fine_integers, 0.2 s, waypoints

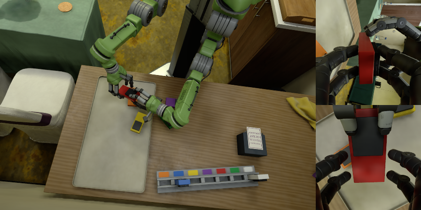R 550 118 135, -11 32 -94, 94 34 1, 58, tips 18 -37 146, 18 37 147, -18 37 146, -18 -37 146. L 529 176 145, 34 -91 -24, 8 -22 97, 23, tips 19 20 146, 18 -19 146, -18 -20 145, -18 20 145. Base. Camera 731 505 981, -30 -24 -92, -80 60 10
54981,11797,13499,-16382,-23300,-2947,5785,1849,-3714,14639,1842,3671,14668,-1842,3682,14633,-1842,-3664,14635,52903,17637,14499,17871,3227,2498,2341,1887,1996,14590,1842,-1945,14577,-1842,-1956,14548,-1842,2004,14531,0,0,0

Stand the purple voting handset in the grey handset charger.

53994,12081,15207,-16153,-23630,-2768,6167,1849,-3828,14637,1842,3838,14666,-1842,3868,14632,-1842,-3854,14633,52525,18702,14292,18034,3004,2635,897,1878,-177,13661,1842,942,13181,-1842,978,13150,-1842,-783,13265,2,1,1
